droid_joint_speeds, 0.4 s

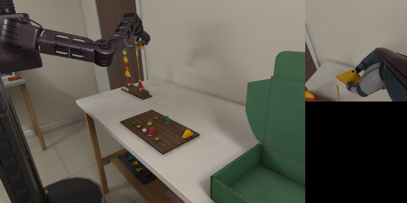R joints 65 22 -44 81 58 -69 50, 631 -8 308, -4 57 -82, 100 6 -1, 7, tips 13 25 104, 13 51 105, 6 38 52, -8 35 47, -18 35 43. Torso joints 712. Base. Camera 110 -1112 458, 42 83 -38, 87 -48 -9

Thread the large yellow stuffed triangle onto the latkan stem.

[0.04, -0.09, -0.02, -0.11, 0.03, 0.01, -0.08, 1.00, 0.000, 0.000, 0.000, 0.000, 0.000, 0.000, 0.000, 0.000, 0.000, 0.000, 0.000, 0.000, 0.000, 0.000, 0.000, 0.000, 0.000, 0.000, 0.000]
